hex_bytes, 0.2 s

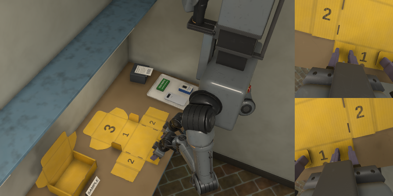R 129 1576 1126, -33 93 18, 46 -1 89, 28. L 66 1576 985, -35 93 13, 38 1 93, 31. Base. Camera 1603, 1 74 67, 100 -2 0

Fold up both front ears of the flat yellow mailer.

8007FE8017FD8057F288E8017F98027F27FE801899800800800
